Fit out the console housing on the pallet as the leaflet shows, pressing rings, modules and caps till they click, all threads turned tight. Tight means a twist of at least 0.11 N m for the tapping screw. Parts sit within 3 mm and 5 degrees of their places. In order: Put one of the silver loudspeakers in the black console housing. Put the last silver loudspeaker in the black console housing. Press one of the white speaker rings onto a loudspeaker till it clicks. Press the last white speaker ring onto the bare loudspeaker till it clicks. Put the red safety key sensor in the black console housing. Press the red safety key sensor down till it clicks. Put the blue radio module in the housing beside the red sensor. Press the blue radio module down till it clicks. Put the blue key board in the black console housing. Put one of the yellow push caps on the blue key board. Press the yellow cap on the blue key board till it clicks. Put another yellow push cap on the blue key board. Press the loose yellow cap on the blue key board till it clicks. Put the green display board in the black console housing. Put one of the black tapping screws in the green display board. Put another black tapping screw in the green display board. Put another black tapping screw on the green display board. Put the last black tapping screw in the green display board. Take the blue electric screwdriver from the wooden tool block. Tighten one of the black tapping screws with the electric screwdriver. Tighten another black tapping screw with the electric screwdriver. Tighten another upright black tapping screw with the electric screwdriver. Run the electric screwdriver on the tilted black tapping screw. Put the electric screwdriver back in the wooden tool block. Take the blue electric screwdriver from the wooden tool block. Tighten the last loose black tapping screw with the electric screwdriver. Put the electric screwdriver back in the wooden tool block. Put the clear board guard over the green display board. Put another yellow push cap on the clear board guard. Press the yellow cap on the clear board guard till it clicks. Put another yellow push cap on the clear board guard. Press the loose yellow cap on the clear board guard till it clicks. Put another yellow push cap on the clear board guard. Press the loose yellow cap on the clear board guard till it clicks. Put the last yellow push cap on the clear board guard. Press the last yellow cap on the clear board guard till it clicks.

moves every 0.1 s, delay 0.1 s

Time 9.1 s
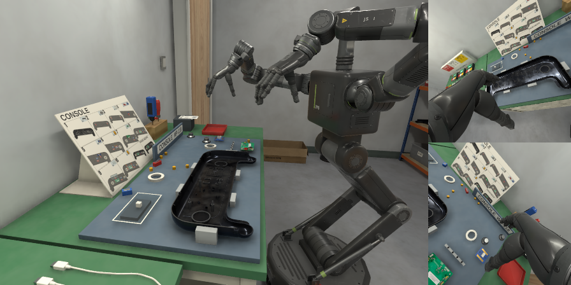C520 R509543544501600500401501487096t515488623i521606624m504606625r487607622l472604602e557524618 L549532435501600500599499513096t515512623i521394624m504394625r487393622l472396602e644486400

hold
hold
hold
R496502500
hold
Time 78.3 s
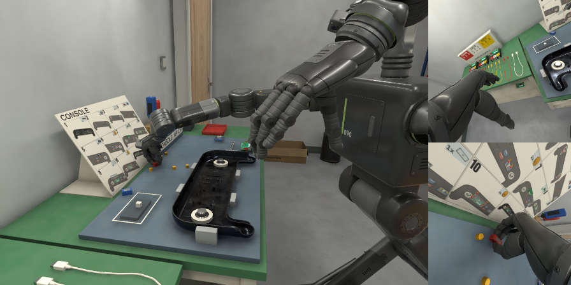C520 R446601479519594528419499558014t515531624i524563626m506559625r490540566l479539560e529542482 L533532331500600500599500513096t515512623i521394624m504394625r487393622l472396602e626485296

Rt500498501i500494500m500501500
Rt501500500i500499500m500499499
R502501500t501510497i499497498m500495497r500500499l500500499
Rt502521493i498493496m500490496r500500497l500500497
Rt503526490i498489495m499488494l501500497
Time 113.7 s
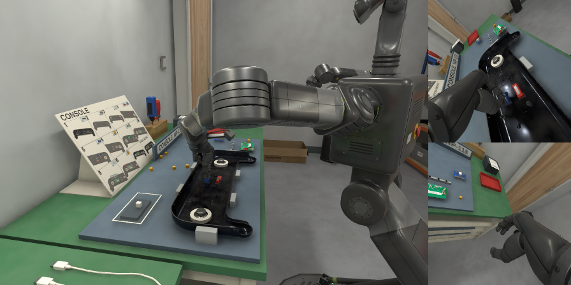C520 R607568562499600500429499571040t515519624i524574625m506574625r490540566l478539559e703528547 L497598444500600499482499402000t515463624i517454623m507457564r490459557l478459552e514520355

L501484501501495500500t500501498i500492501m500500504r500501502l500501501
L501479503501491500500t500519501i499475503m500501507r500500505l501502506e506494493
L501479504500485500500t499525501i495470502m500499507r500501505l501502507e506488495
L500479506500481500500t500520501i497478501m500500506e506481498
L500480506500480500500t500508500i499492499m500500504r500500502l500500503e506476502
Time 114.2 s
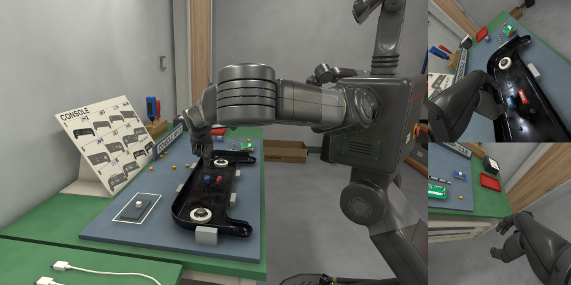C520 R607568562499600500429499571040t515519624i524574625m506574625r490540566l478539559e703528547 L497590445501600500498500400024t515480624i516426626m507456571r490460562l479461557e516518352

L500481506500480500500t500501500r500500502l500500502e507468506
L500481506500480500500i499501500r500500502
L500480507500479500500t500498500i499501500r500500502
L500480507500479500500r500500502
L500480507500479500500i500502500
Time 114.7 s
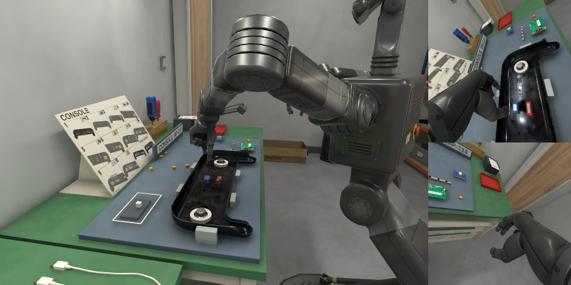C520 R607568562499600500429499571040t515519624i524574625m506574625r490540566l478539559e703528547 L497580448500600500532500405028t515483624i515423626m507456574r490460565l479461560e520502355

L500481506500479499500
L500481506500480499500
L499481506500480500500t500499501
L499483506500482500500t500498501i500501500
L500487504500486500500
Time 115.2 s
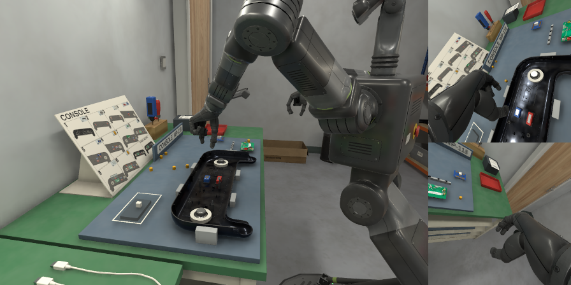C520 R607568562499600500429499571040t515519624i524574625m506574625r490540566l478539559e703528547 L497571451500600500563500422027t515482624i515425626m507456574r490460566l479461560e525487363

L500492502500491500500t500499500
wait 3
L500500500
hold
L500500500
hold
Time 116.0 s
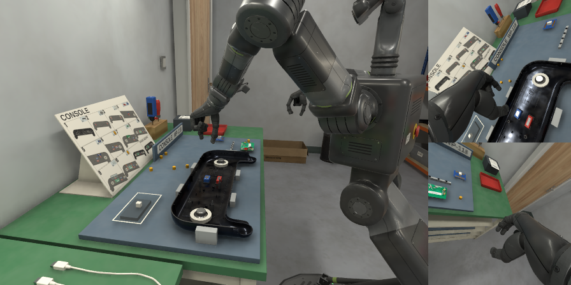C520 R607568562499600500429499571040t515519624i524574625m506574625r490540566l478539559e703528547 L497568452500600500570500429025t515481625i515426626m507456574r490460566l479461560e527483366

hold
L500500500 B500499503
B501498512
L500500500 B502496526
B502494540
B503492552
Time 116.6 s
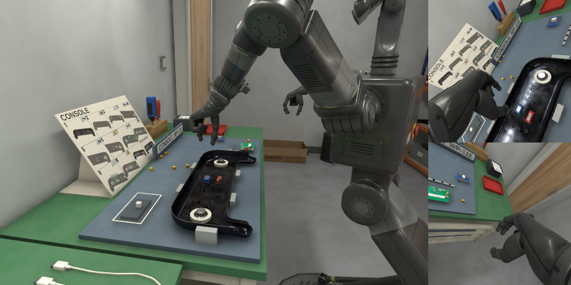C520 R600568562499600500426499567040t515519624i524574625m506574625r490540566l478539559e699528551 L497568446500600500574500433025t515481625i515426626m507456574r490460566l479461560e529483363

B504490560
B505489569
B505489572
B505488574
B505488573
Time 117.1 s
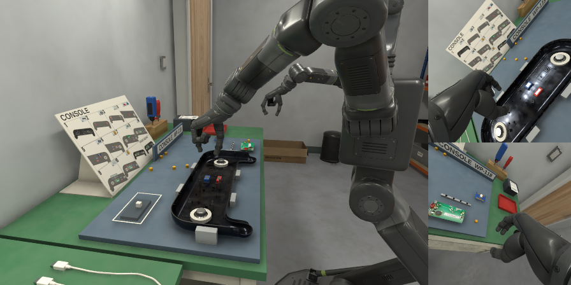C520 R571568558499600500412499547040t515519624i524574625m506574625r490540566l478539559e672528570 L499568420500600500588500453025t515481625i515426626m507456574r490460566l479461560e550483348

B505489571
B504490565
B503491557
B503493545
B502495533
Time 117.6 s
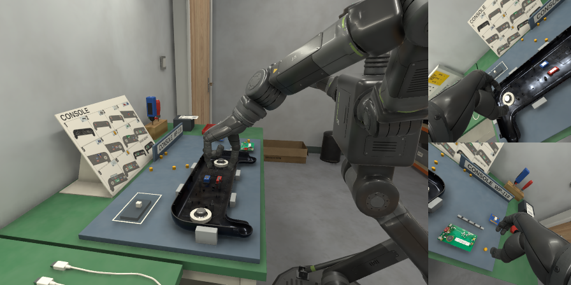C520 R545568547499600500403499524040t515519624i524574625m506574625r490540566l478539559e638528583 L508568396500600500597500476025t515481625i515426626m507456574r490460566l479461560e576483337

B501497520
hold
hold
B500500500
Rt500498500i500502501m500499500
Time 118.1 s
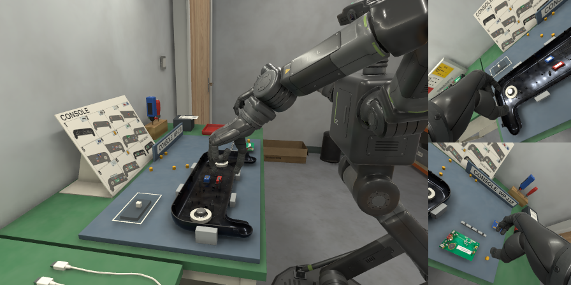C520 R540568544499600500402499519040t515519624i524574625m506574625r490540566l478539559e629528585 L511568391500600500598500480025t515481625i515426626m507456574r490460566l479461560e583483336

Rt499491501i498511502m499486492
Rt500479501i495522501m499472474
Rt500474499i493526498m500473462
Rt501478497i494519496m501487464
Rm501498479
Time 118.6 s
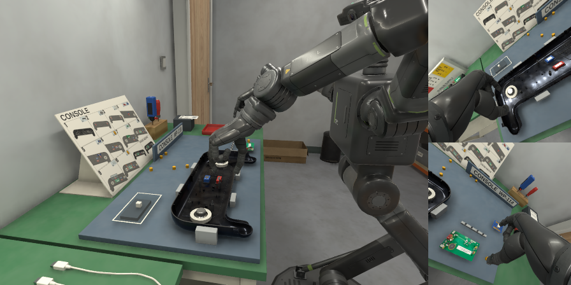C520 R540568544499600500402499519062t515496625i518600626m505544592r490540566l478539559e628528585 L511568391500600500598500481025t515481625i515426626m507456574r490460566l479461560e583483336

Rt500495499m501499489
Rm500499495
hold
hold
hold
R491505503500499500500t500506501i500492502
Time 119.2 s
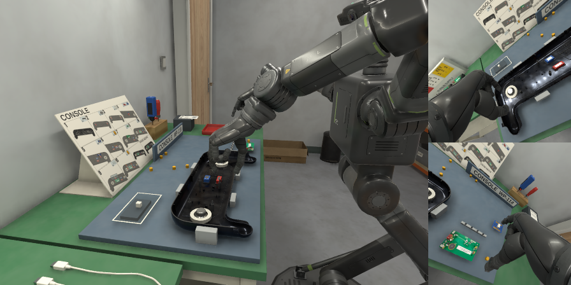C520 R540568544499600500402499519072t515488623i516606623m506543575r490540566l478539559e628528585 L511568391500600500598500481025t515481625i515426626m507456574r490460566l479461560e583483336

R481511508t500512501i500486502
R469518514500499500500t500515501i500483501
R461523519500499500500t500513500i500487500
R456526522t500512500i500488500
R455527523500499500500t500513500i500487500
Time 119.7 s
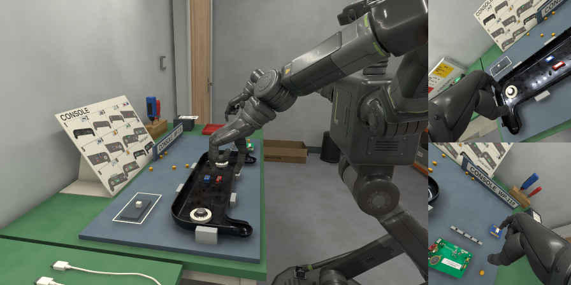C520 R527576550500600500401500517045t515505624i516586625m506543575r490540566l478539559e622528584 L511568391500600500598500481025t515481625i515426626m507456574r490460566l479461560e583483336

R455527522500499500500t500513500i500488500
R459527519t500511500i500493500e469501492
R472525513501499501500t500508500i500495500
R487521507t500499500m500500499
R497513502t500505499i500490498m500500498r500500498l501500499
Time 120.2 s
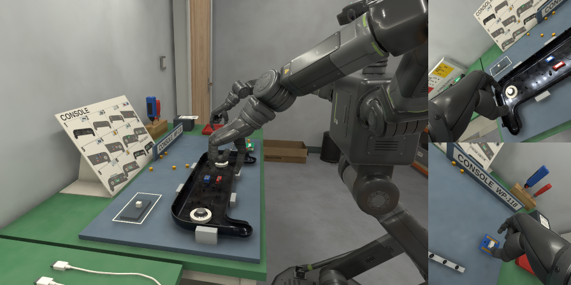C520 R508591559501600500401501515021t515521624i516572625m506543574r490540566l478539559e606530581 L510568391500600500598500481025t515481625i515426626m507456574r490460566l479461560e583483336

Rt500502500i499499500m500501500r500500501l501500500
Rt500507499i500495499m500500499r500500499
Rt500500501i500503501m500500501r500500501l500500501
Rt500499500
hold
Rt500499500i499501500
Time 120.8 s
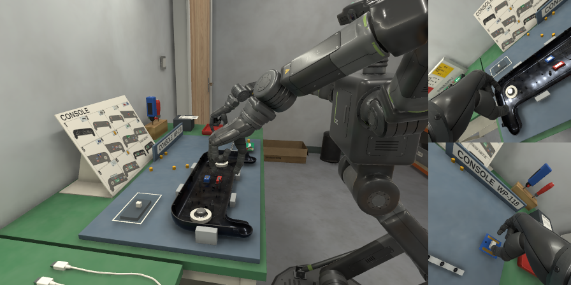C520 R508592559500600500401500515017t515524624i516569625m506543574r490540566l479539559e606531581 L510568391500600500598500481025t515481625i515426626m507456574r490460566l479461560e583483336

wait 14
R501498500
hold
hold
hold
R502505500
R503511500500501500500
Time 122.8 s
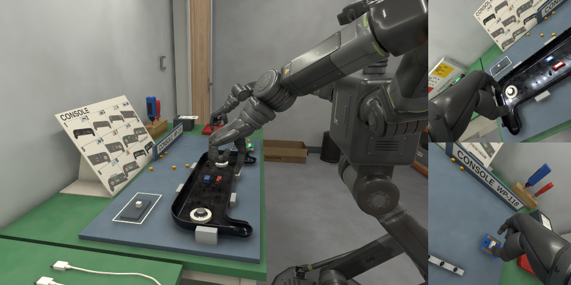C520 R508592559500600500401500515019t515523624i515570625m506543574r490540566l479539560e606531581 L510568391500600500598500481025t515481625i515426626m507456574r490460566l479461560e583483336

R504515501
R503514501499501500500
R503511501
R502507500500501500500
R501503500
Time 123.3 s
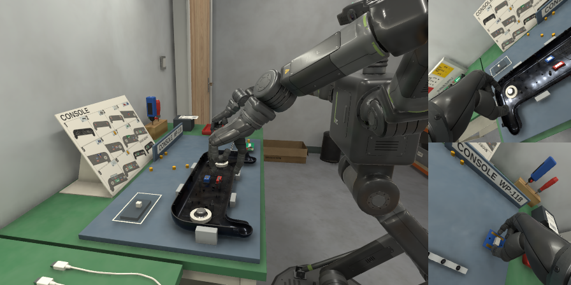C520 R509598560500600499401500517019t515523624i515570625m506543574r490540566l479539560e606533581 L510568391500600500598500481025t515481625i515426626m507456574r490460566l479461560e583483336

hold
hold
Rt500505500i500495500
hold
Rt500505500i500494500
Rt500504500i500494500
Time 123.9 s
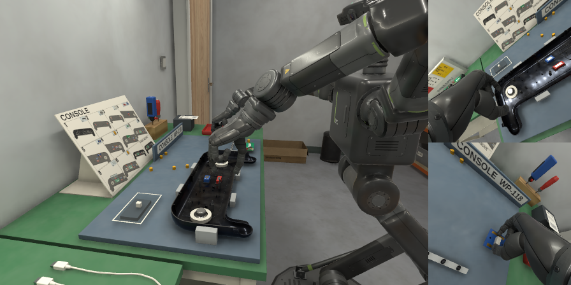C520 R510599560500600500401500517013t515527624i515566626m506543574r490540566l479539560e606533581 L510568391500600500598500481025t515481625i515426626m507456574r490460566l479461560e583483336

Rt500504500i501494500
Rt500504500i501494500
Rt500502499i500496499
Rt500509497i501490496m500500498r500500498l500500498
Rt501516495i502485494m500500497r500500497
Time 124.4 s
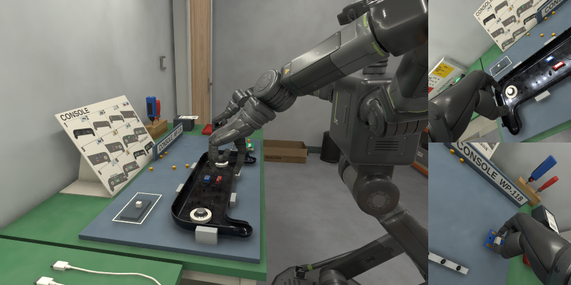C520 R509599559500600500401500517008t515529625i515561626m506543574r490540566l479539560e606533581 L510568391500600500598500481025t515481625i515426626m507456574r490460566l479461560e583483336

Rt502518494i503484494m500500497r500500497l501500497
Rm500500497r500500497
Rm500500497r500500497l501501498
Rm500500497r500500497l500500498
Rm500500497r500500497l500500498
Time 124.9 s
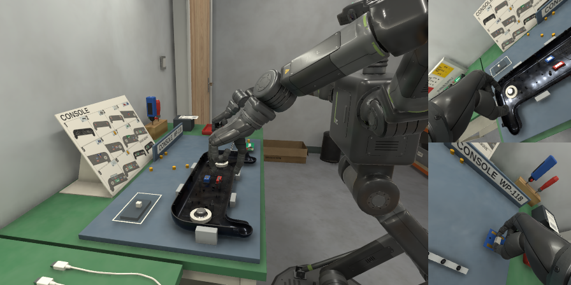C520 R509599559500600500401500517006t515531624i516560625m506544569r490540561l479540556e606533581 L510568391500600500598500481025t515481625i515426626m507456574r490460566l479461560e583483336

hold
R501497499m500500497r500501497l500501498
R501488498
R500476495m500500497l500501498
R499467483
R498465469m500501498r500501499l500501499
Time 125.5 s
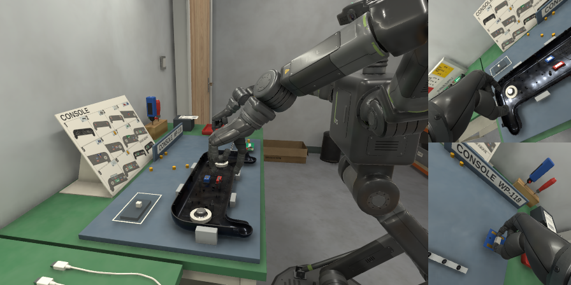C520 R510595559500600500402500517006t515531624i516560625m506544565r490541558l478541552e607532581 L510568391500600500598500481025t515481625i515426626m507456574r490460566l479461560e583483336

R498476455
R497488446e474491489
R498498442t503516495r499501499e471493487
R497499442e468494484
R498499443e466496481
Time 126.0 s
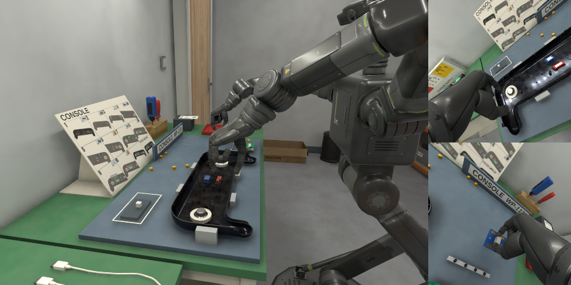C520 R508585537500600500401500517007t515531624i516560625m506545563r490542556l478542551e598527577 L510568391500600500598500481025t515481625i515426626m507456574r490460566l479461560e583483336

R498499442e464497478
R498499442e463495474
R497499443e464496472
R497499442
R498500443
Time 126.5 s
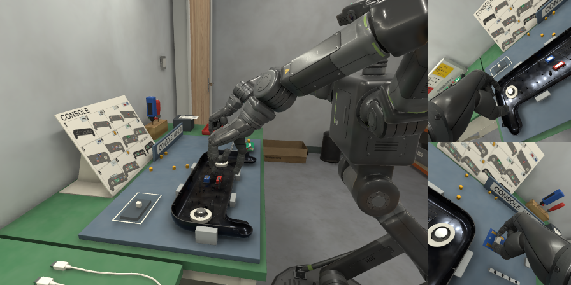C520 R507585508500600500401500517007t516531624i516560625m506545563r490542556l478542551e580525566 L510568391500600500598500481025t515481625i515426626m507456574r490460566l479461560e583483336

R498499443
R498499443
R498499443
R498500444
R499510449
